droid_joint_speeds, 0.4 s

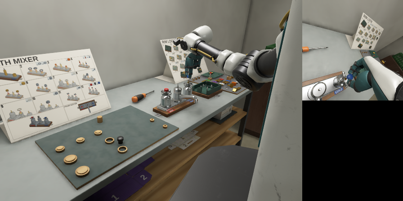R joints 32 57 62 27 -72 35, 445 -732 148, 0 1 -100, 54 -84 -1, 12, tips 15 32 125, 24 60 125, 6 58 126, -10 43 56, -22 42 51. Torso joints 352. Base. Camera 79 219 434, 48 -78 -39, -85 -53 2

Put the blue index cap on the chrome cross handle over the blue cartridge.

[0.01, -0.01, -0.01, -0.01, 0.00, 0.00, 1.00, 0.000, 0.000, 0.000, 0.000, 0.000, 0.000, 0.000, 0.000, 0.000, 0.000, 0.000, 0.000, 0.000, 0.000, 0.000, 0.000, 0.000, 0.000, 0.000]
